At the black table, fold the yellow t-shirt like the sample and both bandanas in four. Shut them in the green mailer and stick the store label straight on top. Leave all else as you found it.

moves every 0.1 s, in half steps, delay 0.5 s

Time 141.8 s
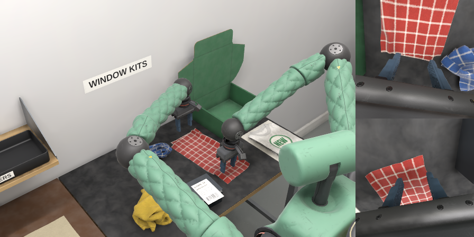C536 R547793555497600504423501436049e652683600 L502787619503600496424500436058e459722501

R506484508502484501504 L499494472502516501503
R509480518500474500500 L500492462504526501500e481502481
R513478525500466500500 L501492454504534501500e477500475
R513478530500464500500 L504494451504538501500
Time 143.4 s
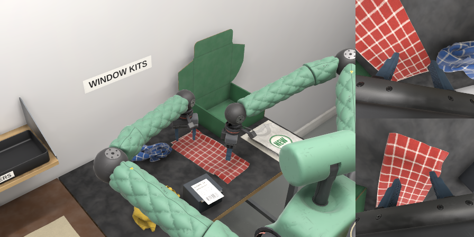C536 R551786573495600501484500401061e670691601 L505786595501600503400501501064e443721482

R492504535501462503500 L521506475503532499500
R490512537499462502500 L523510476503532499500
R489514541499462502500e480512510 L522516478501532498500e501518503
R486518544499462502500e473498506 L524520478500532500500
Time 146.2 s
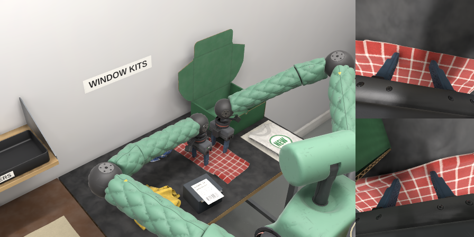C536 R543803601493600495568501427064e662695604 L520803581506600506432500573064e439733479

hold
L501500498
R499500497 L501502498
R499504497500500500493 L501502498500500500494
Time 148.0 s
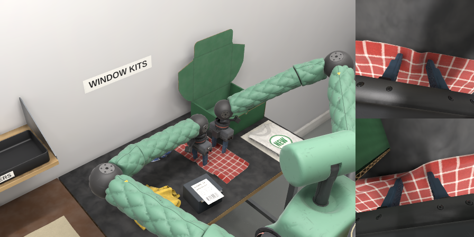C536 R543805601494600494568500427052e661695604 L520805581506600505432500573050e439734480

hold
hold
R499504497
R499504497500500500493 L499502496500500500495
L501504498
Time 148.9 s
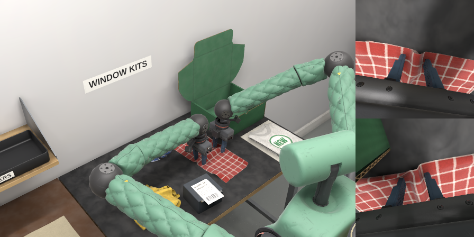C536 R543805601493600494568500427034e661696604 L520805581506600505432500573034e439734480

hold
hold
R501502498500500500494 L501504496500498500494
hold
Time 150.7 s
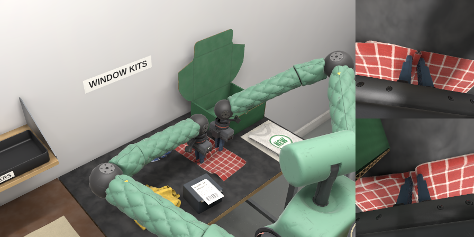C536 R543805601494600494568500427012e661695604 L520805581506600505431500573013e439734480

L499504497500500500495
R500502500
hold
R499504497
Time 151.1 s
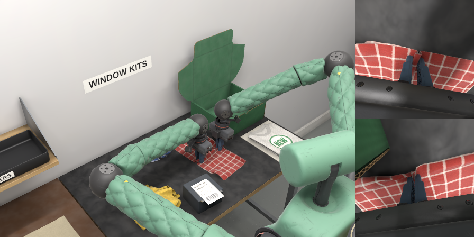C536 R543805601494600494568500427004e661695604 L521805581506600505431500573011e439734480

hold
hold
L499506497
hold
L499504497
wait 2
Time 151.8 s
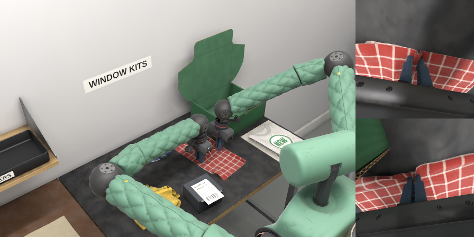C536 R543805601494600494568500427004e661695604 L520805581506600505431500573011e439734480

hold
hold
hold
hold
hold
L499506497
R501502498
L499504497
R501504498
hold
hold
hold
hold
L499506497
hold
L499504497
hold
hold
hold
hold
hold
L499506497
hold
L499504497
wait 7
L499506497
hold
L499504497
hold
hold
hold
hold
R501500498 L499500497
R501494498 L499494497
R501484498 L499484496
R501472498 L499472496
R501464496 L501464496
R501460496 L501460496
R501456498 L501458496
R501454498 L499456497
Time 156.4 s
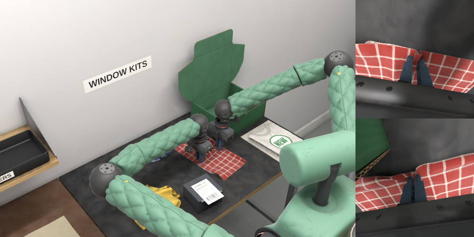C536 R543804602494600494568500427003e661695604 L520804581506600505431501573010e439734480

R501448498 L501450498e504478501
R503442499 L501442498
R503438499 L503436499
R504434499 L503434499
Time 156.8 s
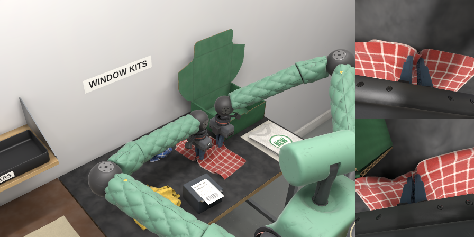C536 R543796601493600494568500427003e664692602 L520796581506600505431500573010e439731479

R502436501 L503436499
R503434499 L502436501e509476505
R504434499 L502434501e511470506
R506438500500502500500 L503438499501502498500
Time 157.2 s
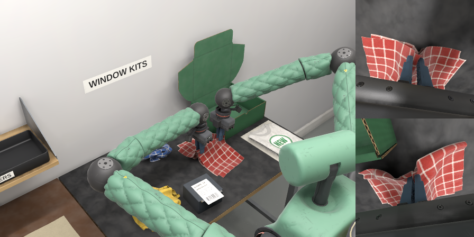C536 R543787602494600494568500427003e667688600 L520787581506600505431500573010e439724479

R506440500e503494497 L504438499503504499500
R507442498500504500500e503494497 L504442501502506501500
R508438501e504492495 L505440504500506500500
R508440501500504500500 L506440502500504500500
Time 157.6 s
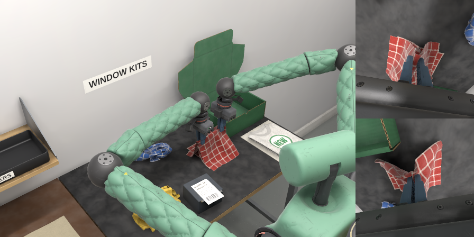C536 R544772602493600494568500427003e670684597 L521772581506600505431500573010e441718478

R508450501501504498500 L506450502502504501500
R504464499 L504464499
R503480497500502500500 L501480498500502500500
hold
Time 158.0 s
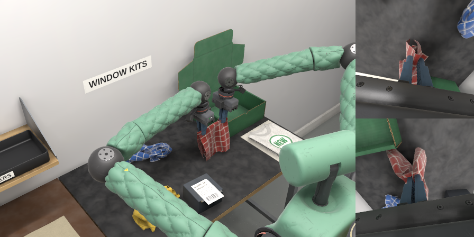C536 R545762602493600494567500425003e674681595 L522762582506600506434500575010e442712479

hold
hold
hold
hold
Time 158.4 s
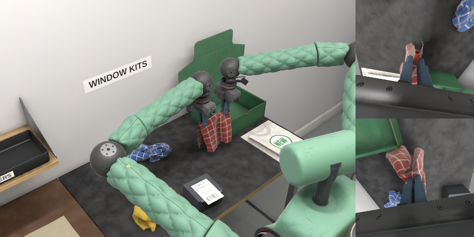C536 R547753603493600494565500424003e675679593 L523753583506600506435499576010e444709479

hold
L499496496
hold
hold
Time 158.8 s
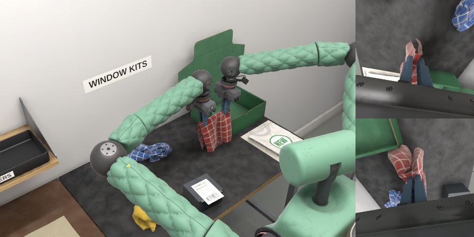C536 R547753603493600494565500424003e676679593 L523753583507600506436500577010e444709479

hold
hold
hold
hold
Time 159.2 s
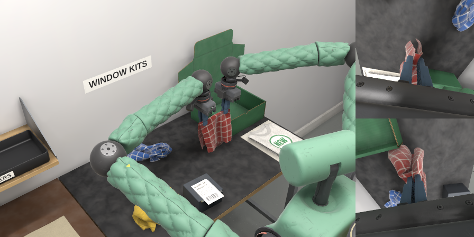C536 R547753603493600494565500424003e676679593 L523753583507600506436500577010e444709479

hold
hold
hold
hold
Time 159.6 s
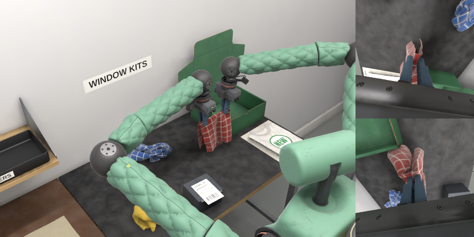C536 R547753603493600494565500424003e676679593 L523753583507600506436500577010e444709479

hold
hold
hold
hold
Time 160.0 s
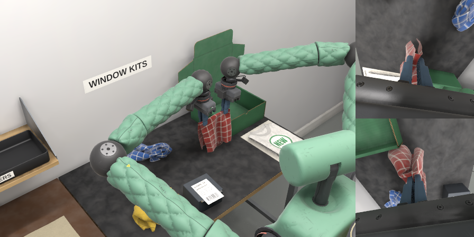C536 R547753603493600494565500424003e676679593 L523753583507600506436500577010e444709479

hold
R501494498501500498510 L499494497
R500492500501500498535 L499492497
R500490500 L497488497
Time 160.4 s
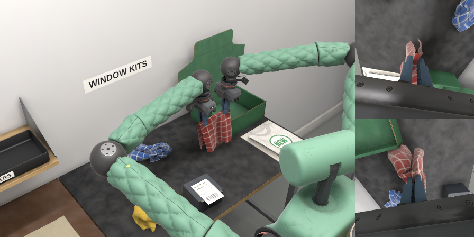C536 R547753603493600494565500424003e676679593 L523753583507600506436500577010e444709479

R503488499499500502530 L495484496
R506484500495504509500 L494476498
R510482501491508516507 L494470498e505492504
R515478505487510521500 L492462497e506488502
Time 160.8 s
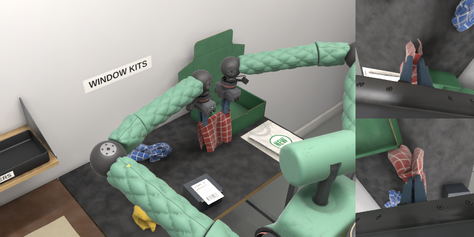C536 R547752603494600494565500424007e675678593 L523752583507600506436500577010e444709479

R520476504486512523508 L489454496e504488499
R524476504486512523500 L485446495e504488499
R530472506487510521508 L484436492e505482497
R535470508485510520500 L484430492e507478498
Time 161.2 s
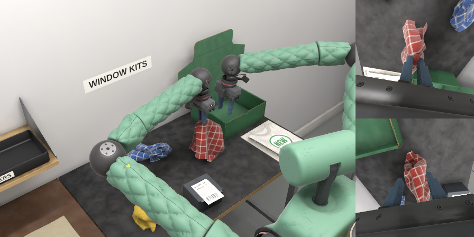C536 R547750604490599492563500423055e680681593 L522749583507600506436500576010e444707478

R540468507484510522508 L482424492e509476499
R546466509486512523500 L479414493e511472497
R551462511487512521507 L480408491e513470498
R555458512485510520500 L478400491e517466499
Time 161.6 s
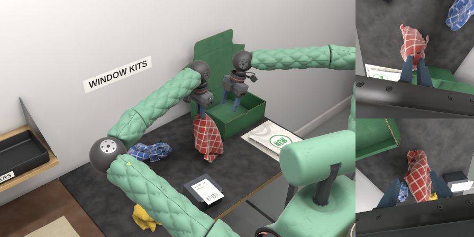C536 R553745605471594483556502417071e694689592 L519738583507600506436500576010e444702476

R557458513485510520504 L476396490e519464500
R551464513488508517500 L478410491e518468502
R537472508491506514500 L484432491e515478505
R518484502 L489462494e511490510
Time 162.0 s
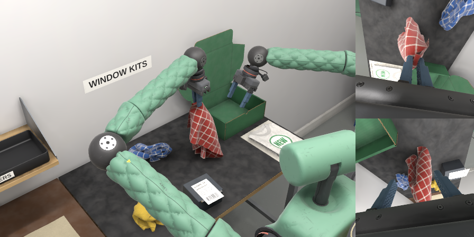C536 R561740607457587478549502413086e710701589 L516724582507600506436500576010e446695474

R505494497 L495486496
hold
hold
hold
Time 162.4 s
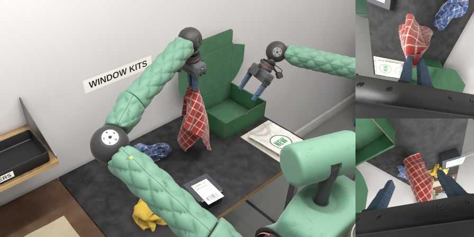C536 R573732611443578473543500410090e721712585 L511703580507600506436500576010e448687471

hold
R501496496
R501496496 L501498496
L501498496
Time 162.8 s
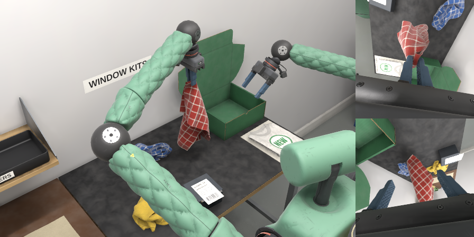C536 R573732611442577473543500410090e722713584 L510702580507600506436500576010e449686471

hold
hold
hold
hold
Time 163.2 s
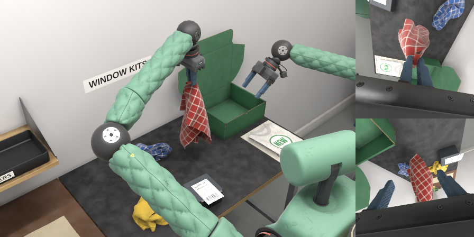C536 R574731611442577473543500410090e723713584 L511702580506600506436500577010e449686472

hold
hold
hold
hold
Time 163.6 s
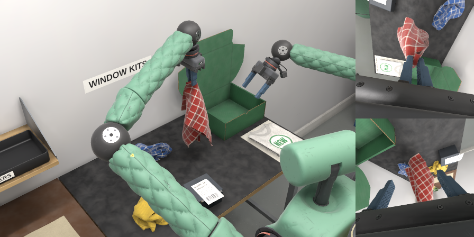C536 R574731611442577473543500410090e723713584 L511702580507600506436500577010e449686472

hold
hold
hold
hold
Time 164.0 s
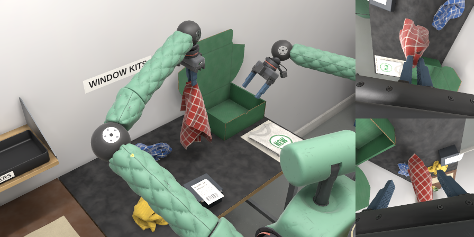C536 R574731611442577473543500410090e723713584 L511702580507600506436500577010e449686472

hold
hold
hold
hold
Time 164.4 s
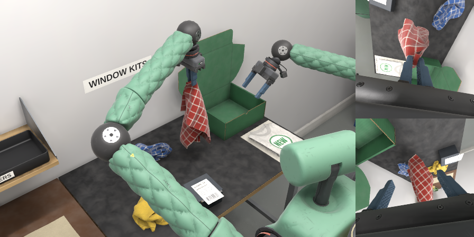C536 R574731611442577473543500410090e723713584 L511702580507600506436500577010e449686472

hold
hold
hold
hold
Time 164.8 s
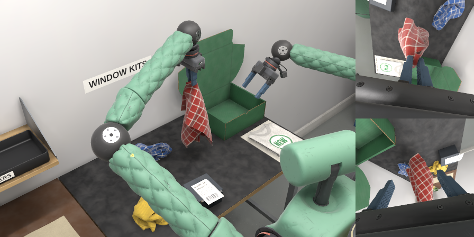C536 R574731611442577473543500410090e723713584 L511702580507600506436500577010e449686472

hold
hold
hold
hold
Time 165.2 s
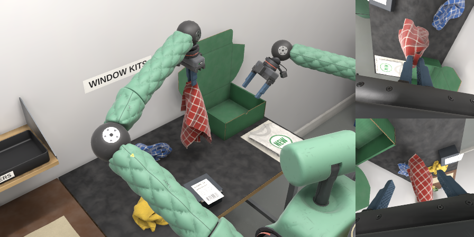C536 R574731611442577473543500410090e723713584 L511702580507600506436500577010e449686472

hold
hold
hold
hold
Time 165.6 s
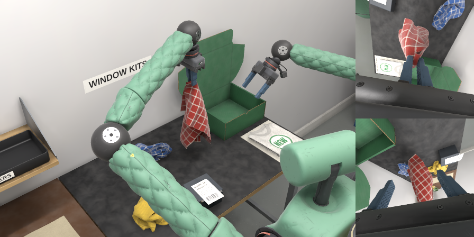C536 R574731611442577473543500410090e723713584 L511702580507600506436500577010e449686472

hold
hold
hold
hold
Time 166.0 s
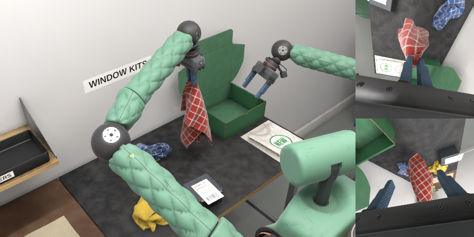C536 R574731611442577473543500410090e723713584 L511702580507600506436500577010e449686472

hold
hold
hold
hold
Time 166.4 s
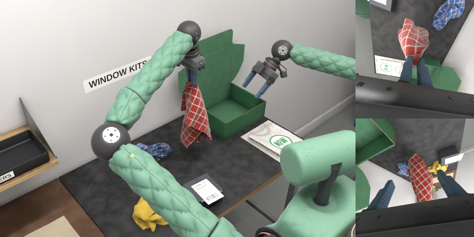C536 R574731611442577473543500410090e723713584 L511702580507600506436500577010e449686472

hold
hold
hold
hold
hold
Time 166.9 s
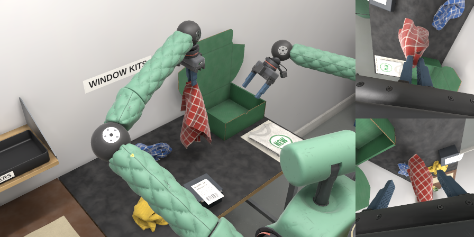C536 R574731611442577473543500410090e723713584 L511702580507600506436500577010e449686472

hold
R491498489501504504500 L497492497501498498500
R481500481499510510500 L492486497501494498500
R468502470496514518500 L486478497501490498500
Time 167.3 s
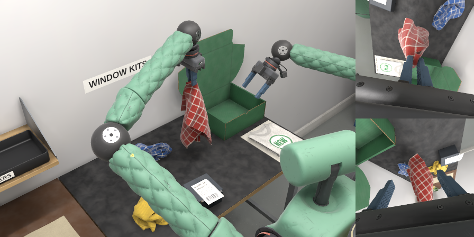C536 R574731611442577473543500410090e723713584 L511702580507600506436500577010e449686472

R460504468497518522500 L484472499503486499500
R456510467496520524500 L482470498503484499500
R456510468496520524500 L482472498503486499500
R454512468496520524500 L479472499501486498500
R453512470496520524500 L479474499501486498500
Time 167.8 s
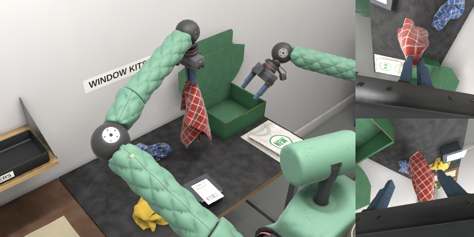C536 R570732608436573475537502407090e724714584 L509700581507600506433500574010e449686471

R452514474494520525500 L479474499502484501500e509488503
R453514476496520526500 L479474499502484501500e508488501
R453516476496520524500e483498513 L480474498503486499500e507492504
R455516477496518524500e477488513 L480474498503486499500e506496506
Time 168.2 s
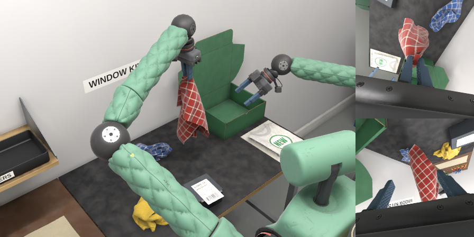C536 R559735601420559485521504402090e726717583 L505694581508599508424501565010e449684470

R460514480498516520500e475478511 L481478500503488499500e506498506
R469510486499514516500e473472510 L485482499501490498500
R475510487497512514500e473478512 L488486498501492498500
R477510486497510514500e478496516 L488486498502492501500
